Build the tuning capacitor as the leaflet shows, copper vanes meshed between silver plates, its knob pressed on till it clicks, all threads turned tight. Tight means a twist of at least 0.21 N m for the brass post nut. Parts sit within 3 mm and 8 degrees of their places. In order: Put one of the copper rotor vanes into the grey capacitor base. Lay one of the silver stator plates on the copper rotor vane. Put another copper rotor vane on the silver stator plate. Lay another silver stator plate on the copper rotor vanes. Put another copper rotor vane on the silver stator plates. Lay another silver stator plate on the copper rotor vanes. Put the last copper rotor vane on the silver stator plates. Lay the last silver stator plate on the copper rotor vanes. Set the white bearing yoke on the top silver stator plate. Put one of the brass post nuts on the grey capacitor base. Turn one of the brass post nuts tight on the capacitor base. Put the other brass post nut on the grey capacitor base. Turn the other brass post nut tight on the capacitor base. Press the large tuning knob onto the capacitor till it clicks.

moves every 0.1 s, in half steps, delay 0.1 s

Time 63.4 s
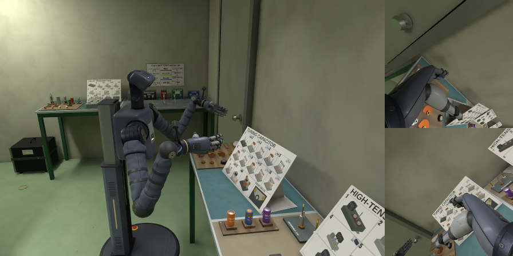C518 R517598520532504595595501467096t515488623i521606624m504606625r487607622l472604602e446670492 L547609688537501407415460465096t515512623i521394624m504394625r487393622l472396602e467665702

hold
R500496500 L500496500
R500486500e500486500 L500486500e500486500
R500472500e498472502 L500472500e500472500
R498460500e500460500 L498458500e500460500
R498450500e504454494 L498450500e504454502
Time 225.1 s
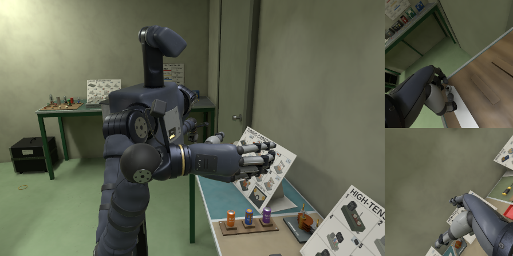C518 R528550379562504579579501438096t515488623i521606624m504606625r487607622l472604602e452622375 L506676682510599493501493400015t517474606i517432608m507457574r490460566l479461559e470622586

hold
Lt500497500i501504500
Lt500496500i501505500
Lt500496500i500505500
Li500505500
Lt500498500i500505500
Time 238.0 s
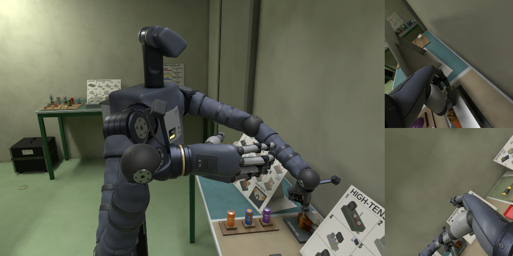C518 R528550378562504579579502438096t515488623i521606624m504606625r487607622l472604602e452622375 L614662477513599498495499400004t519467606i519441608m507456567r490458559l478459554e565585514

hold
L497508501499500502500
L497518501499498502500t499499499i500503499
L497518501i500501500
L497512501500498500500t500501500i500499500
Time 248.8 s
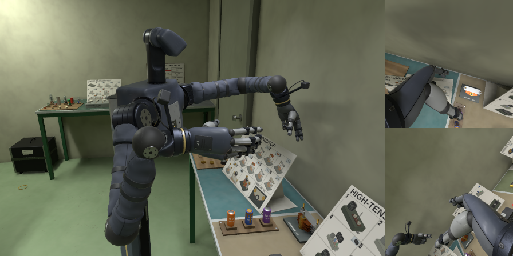C518 R527550404561504579579502438096t515488623i521606624m504606625r487607622l472604602e452622399 L604590498501584445436458435096t515512623i524394624m506394625r490459566l478461559e566552585

R495500497
hold
hold
hold
hold
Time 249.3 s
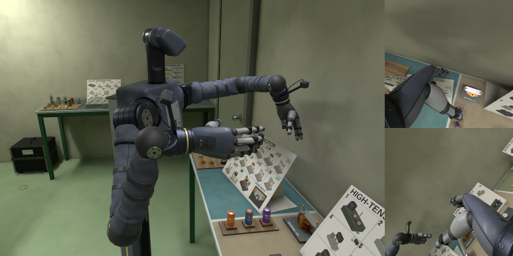C518 R529550404560504580580501440096t515488623i521606624m504606625r487607622l472604602e453622399 L604590499501584445437458435096t515512623i524394624m506394625r490459566l478461559e566552585

hold
hold
hold
hold
hold
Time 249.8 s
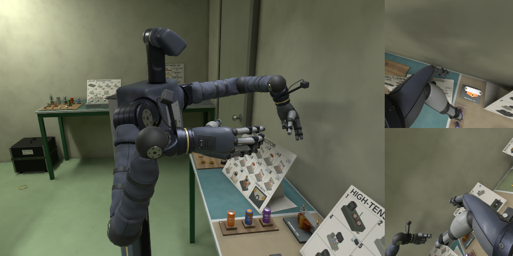C518 R529550404560504580580501440096t515488623i521606624m504606625r487607622l472604602e453622399 L605590499501584445437458435096t515512623i524394624m506394625r490459566l478461559e566552585

hold
hold
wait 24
L497502501497504501500
L495504504497508501500e498516511
L495504508494510501500e497532515
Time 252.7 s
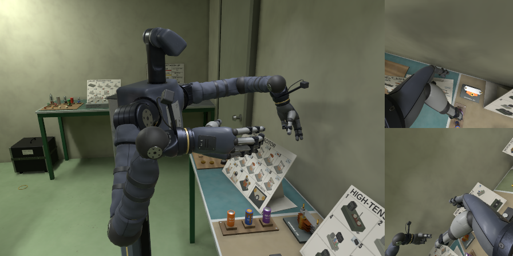C518 R529550404560504580580502440096t515488623i521606624m504606625r487607622l472604602e453622399 L604590499500583444436457437096t515512623i524394624m506394625r490459566l478461559e565552586

L494506513494512501500e495540523
Re500498500 L494506520493516500500e490542529
L495504526492518497500e485550538
L497502534491518496500e480556542
L498502544493516493500e475554546
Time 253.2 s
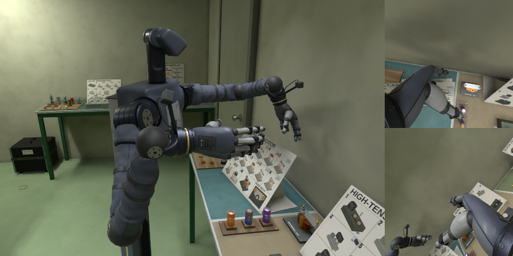C518 R529550404560504580580502440096t515488623i521606624m504606625r487607622l472604602e453622399 L603591503493580440428454447096t515512623i524394624m506394625r490459566l478461559e563563593

L500502555493516488500e468554548
L502500566495516485500e460556553
L503496576499516483500e454546559
L502494585504514479500e450538558
L500492591508512477500e445532558
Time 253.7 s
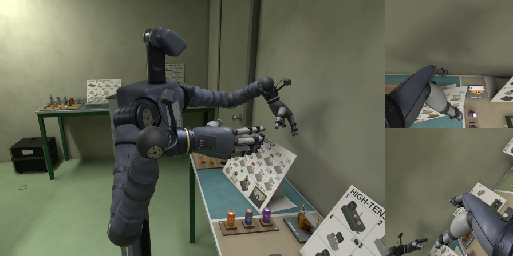C518 R529550404560504580580501440096t515488623i521606624m504606625r487607622l472604602e453622399 L603591519492578438416461461096t515512623i524394624m506394625r490459566l478461559e554577606

L499488593514510475500e445524555
L496484593518508473500e444514552
L493480591522508474500e444508549
L492476585526510474500e449496545
L489474579529510474500e452488540
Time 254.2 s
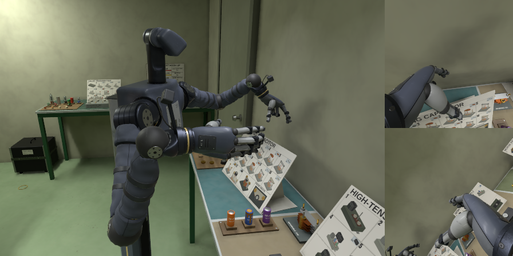C518 R529550404560504580580501440096t515488623i521606624m504606625r487607622l472604602e453622399 L602587545507586450407488466096t515512623i524394624m506394625r490459566l478461559e538583621

L488472569530508476500e459486533
L487470556530508479500e465484527
L488472547528506483500e470482524
L487476537524506485500e472482520
L490478529520506487500e477486516
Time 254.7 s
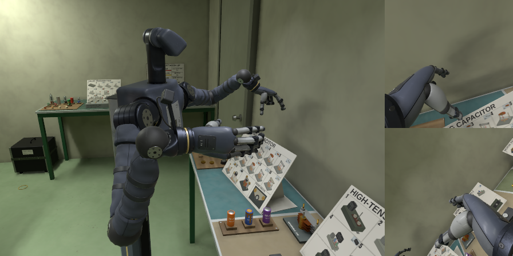C518 R529550404560504580580501440096t515488623i521606624m504606625r487607622l472604602e453622399 L600580565524594476405518475096t515512623i524394624m506394625r490459566l478461559e527578630

L492484519517504492500e488488511
L496488514513502494500e493490507
hold
hold
hold
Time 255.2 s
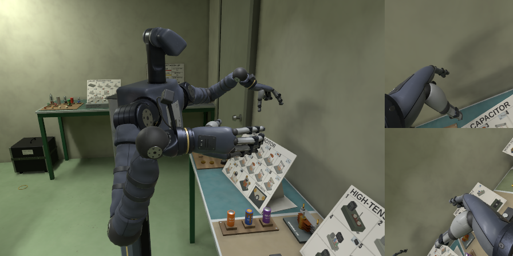C518 R529550404560504580580501440096t515488623i521606624m504606625r487607622l472604602e453622399 L598576569529595486405526481096t515512623i524394624m506394625r490459566l478461559e524575633

hold
L498502503t500498501i500501500m500501500
L497512522504502498500t500486502i500509501m500509500e490544493
L498526544507504497500t500484501i500513501m500512500e477580487
L496538564508502498500i500513500m500512500e462592485
L496544583512502496500t500501500i500501500m500501500
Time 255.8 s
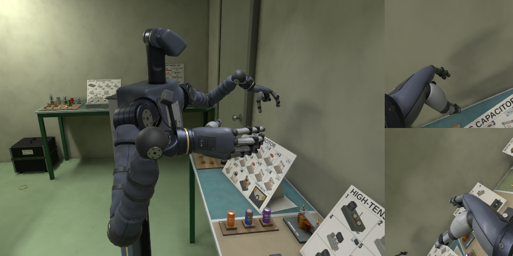C518 R529550404560504580580502440096t515488623i521606624m504606625r487607622l472604602e453622399 L598579574530595488405528483083t515500625i524404625m506402625r490459566l478461559e521585632

L495552592515502495500t500495500i500504500m500505500r500500498l501499499
L494554597515500495500t500498500i500502500r500501500l501500500
L494552597515502495500
L494554597515502495500r500500501l500500501
L493556594515502495500t500501500
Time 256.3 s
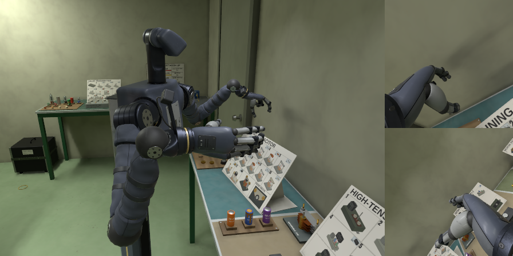C518 R529550404560504580580501440096t515488623i521606624m504606625r487607622l472604602e453622399 L596594601533594500406533489070t515495624i524410625m506410625r490460566l479461559e504607626

L493556594514502497500
L493556594512500500500
L490560592511500502500e454510494
L488562590507500504500e459504497
L487564589503498507500
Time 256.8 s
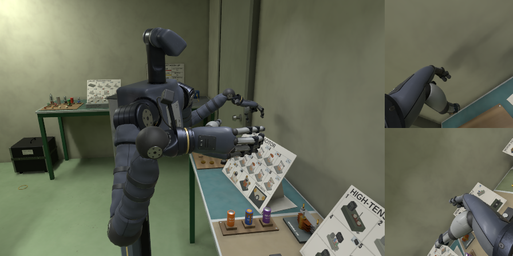C518 R529550404560504580580501440096t515488623i521606624m504606625r487607622l472604602e453622399 L594610627534594509406534494070t515496624i524410625m506410625r490460566l479461560e489615622

L486566587502498508500
L483570584500498512500
L482572582496496514500
L481570581495494516500
L481572581495494516500
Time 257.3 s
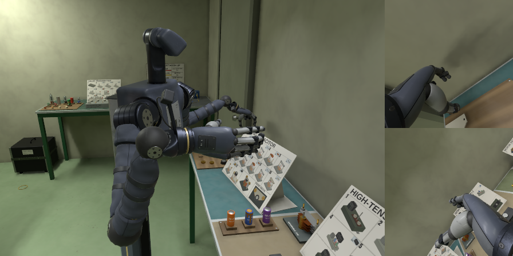C518 R529550404560504580580501440096t515488623i521606624m504606625r487607622l472604602e453622399 L589629651524597508403524491070t515496624i524410625m506410625r490460566l479461560e483614622

L479574579493496517500
L480576578493496517500
L480576578493494517500
L481574573495494516500
L483572566496496514500
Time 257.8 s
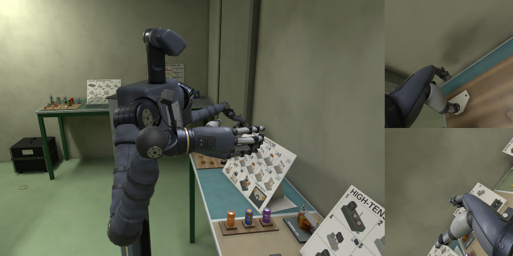C518 R529550404560504580580501440096t515488623i521606624m504606625r487607622l472604602e453622399 L583648670509600503401509486070t515496624i524410625m506410625r490460566l479461560e488610626

L486566551498496511500
L492558531500496507500
L496544514499498504500
L497524505
L499508502
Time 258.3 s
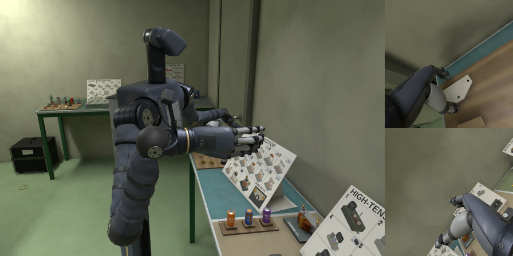C518 R529550404560504580580501440096t515488623i521606624m504606625r487607622l472604602e453622399 L580664681500600499401500483070t515496624i524410625m506410625r490460566l479461560e498608627

L500502500
hold
hold
L501512498
L502522497
L503528495
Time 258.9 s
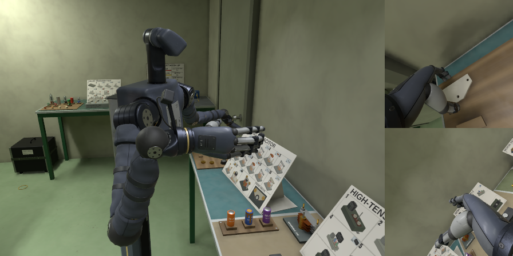C518 R529550404560504580580501440096t515488623i521606624m504606625r487607622l472604602e453622399 L580666681500600500401500483070t515496624i524410625m506410625r490460566l479461560e499608626

L504526498
L501522498
L500514500
hold
L500502500
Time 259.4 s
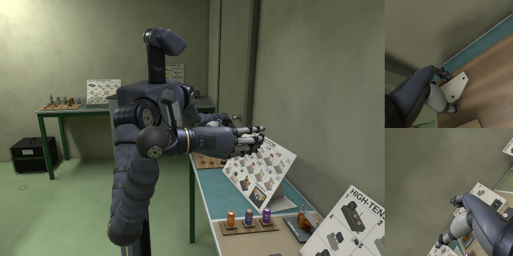C518 R529550404560504580580501440096t515488623i521606624m504606625r487607622l472604602e453622399 L580672681500600500401500483070t515496624i524410625m506410625r490460566l479461560e501610625

L500500500
Lt500496500i500505500m500505500
hold
Lt500496500i500505500m500505500
Lt500496500i500505500m500505500
Lt500496500i500505500m500505500
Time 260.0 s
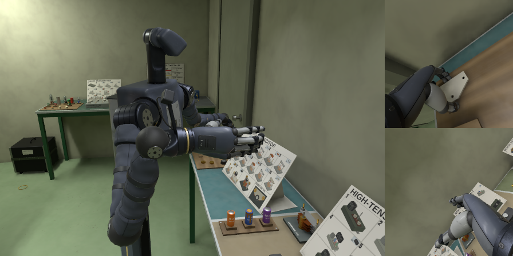C518 R529550404560504580580501440096t515488623i521606624m504606625r487607622l472604602e453622399 L580673681500600500401500483062t515492624i524415625m506415625r490460566l479461560e501610625

Lt500496500i500505500m500505500
Lt500496500i500505500m500505500
Lt500499500i500501500m500501500
Lt500494500i500502500m500502500r500500499l500500499
Lt500489499i499503500m500503499r500500497l500500497
L500496500t501487499i499505500m500505499l501500497
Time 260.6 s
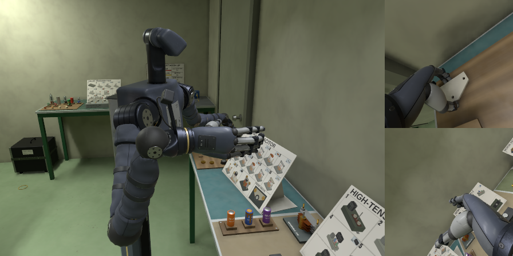C518 R529550404560504580580501440096t515488623i521606624m504606625r487607622l472604602e453622399 L580673681500600500401500483054t515489625i524420625m506420626r490460565l479461559e501610625

L500492500t501487498i499507499m500507498r500500497
L500486500t501488499r500500497l501499497
L500480500r500500497
L500474500r500500497l500500498
L500470500m500506499r500500497l500500498
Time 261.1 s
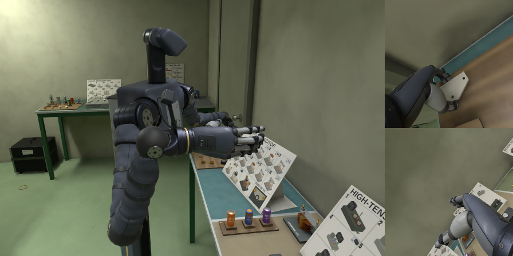C518 R529550404560504580580501440096t515488623i521606624m504606625r487607622l472604602e453622399 L580670681500600500401500483053t515488624i523421625m506421625r490460561l479460554e500609625

L498478499
L500490500
L500498500r499499498l500499498
hold
hold
R498496499 L500496500r500498499l500499499
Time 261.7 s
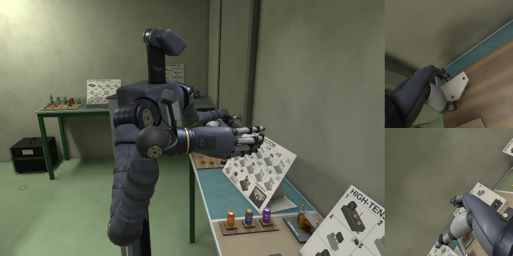C518 R529550404560504580580501440096t515488623i521606624m504606625r487607622l472604602e453622399 L580666681500600500401500483053t515488624i523421625m506421625r490459557l479459551e499608626

R498484499e500484500 L500484500e497484501
R500468500e499468502 L500468500e497466501
R500456500e501456498 L500454500e497456501
R498448499e503450492 L498446499e494456501
R498450499e502452494 L500448500e496456502
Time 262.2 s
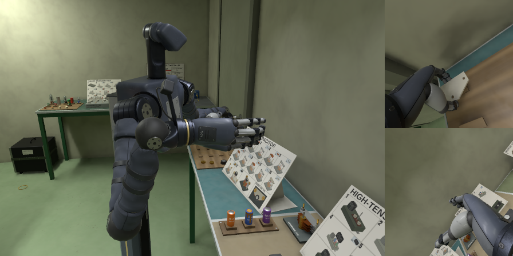C518 R529543404560504580580501440096t515488623i521606624m504606625r487607622l472604602e453616398 L580660681500600500401500483053t515488624i523421625m506421625r490457556l478458551e498602627

R500458500e500458500 L500458500e500458500
R500462500e499462502 L500462500e500460500
R500462500e500462500 L501460498e498462499
R500462500e500462500 L500460500e498462499
R500468500e498466506 L500468500e501464498
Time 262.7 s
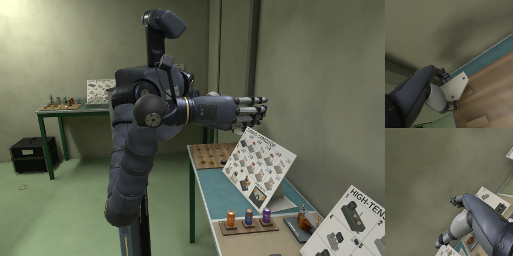C518 R529531404560504580580502440096t515488623i521606624m504606625r487607622l472604602e453604398 L580647681500600500401500483053t515488624i523421625m506421625r490457556l478458551e498591627

R498480499e497476512 L500480500e505470496
hold
hold
hold
hold
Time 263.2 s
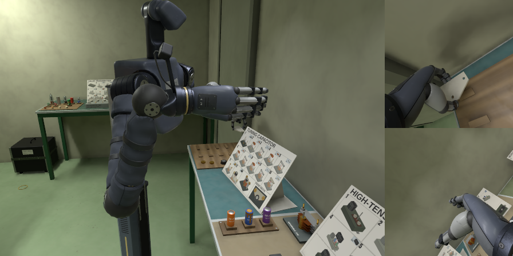C518 R529527404560504580580502440096t515488623i521606624m504606625r487607622l472604602e453599399 L580643681500600500401500483053t515488624i523421625m506421625r490457556l478458551e499585626

hold
L501482477504498498500
L504464454506498494500
L503452433506496494500
L507444421507494493500
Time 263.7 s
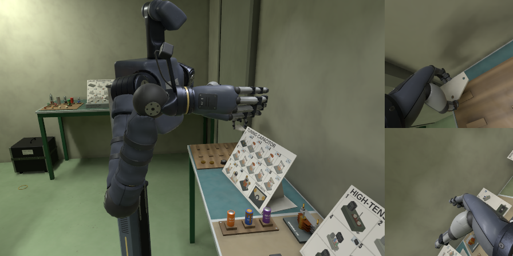C518 R529527405560504580580501440096t515488623i521606624m504606625r487607622l472604602e453599399 L581639676502600502402502482053t515488624i523421625m506421625r490457556l478458551e493587626

L509438413508494491500
R501500498 L512436410507494490500
L511436407505492489500
L512438405505492489500
L510438404505494489500
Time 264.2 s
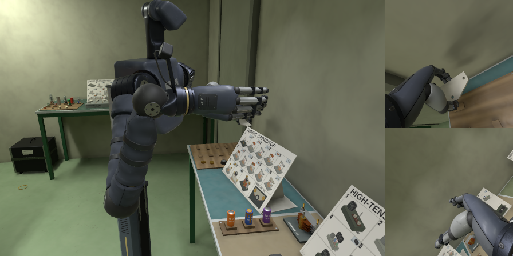C518 R529527404560504580580501440096t515488623i521606624m504606625r487607622l472604602e453599399 L584623653510599510404512476053t515488624i523421625m506421625r490457556l478458551e481593621

L512440402503494488500
L512442402502492487500
L510444401500492486500
L510448401500492486500
L510450401498492484500
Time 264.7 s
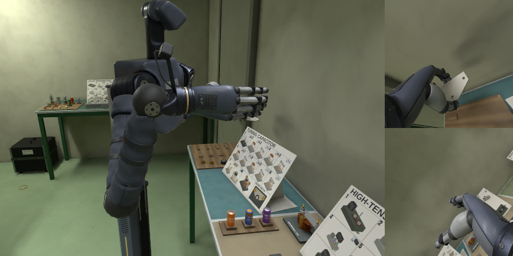C518 R529527404560504580580501440096t515488623i521606624m504606625r487607622l472604602e453599399 L587606625522596515408526469053t515489624i523421625m506421625r490457556l478458551e482600614

L510452401497494483500
L510454401497494483500
L510458408495494485500
L507464423496494488500t500487499i501506500
L505478456498496492500
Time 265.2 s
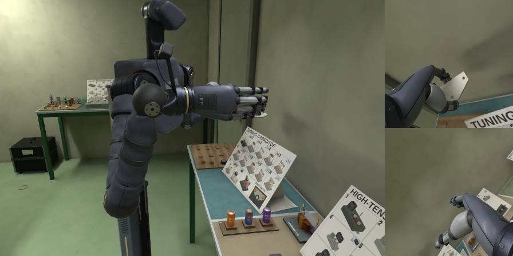C518 R529527404560504580580501440096t515488623i521606624m504606625r487607622l472604602e453599399 L591593599536592514416538462053t515489624i523421625m506421625r490457556l478458551e491607605

hold
L499500502
hold
hold
hold
